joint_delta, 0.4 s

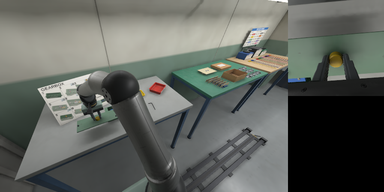R joints -17 28 6 93 -3 59 23, 544 196 117, 0 0 -100, -1 100 0, 27. Torso joints 487. Base. Camera 10 112 651, 70 -35 -62, -45 -90 0

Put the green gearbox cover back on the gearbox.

R595516482469508514387473
